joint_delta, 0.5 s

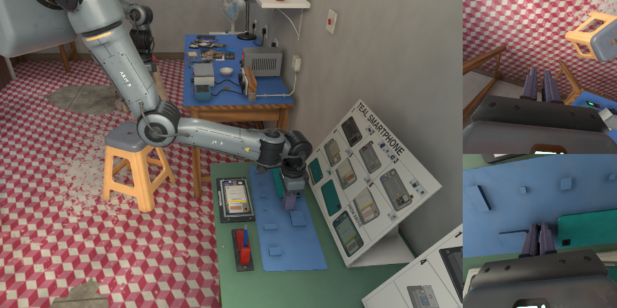R joints 8 15 55 67 -16 -81 10, 316 -650 17, 2 -3 -100, 77 64 0, 9. L joints 74 18 -102 85 -72 -13 119, 455 70 137, -1 0 -100, 62 79 -1, 15. Torso joints 588. Base. Camera -405 -906 721, 68 44 -58, 56 -83 3

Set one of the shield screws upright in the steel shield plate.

R500500500500500500500491 B500500500
